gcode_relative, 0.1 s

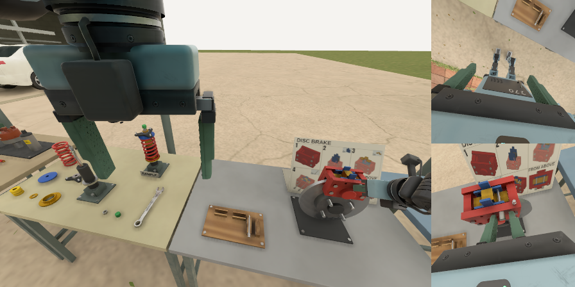R 499 -484 284, 69 -14 -71, -19 -98 0, 26. L 290 71 562, 0 0 -100, 0 -100 0, 110. Base. Camera 150 0 683, 84 0 -54, 0 -100 0

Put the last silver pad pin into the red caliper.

T1 G91 G1 X-6.9 Y1.5 Z2.0
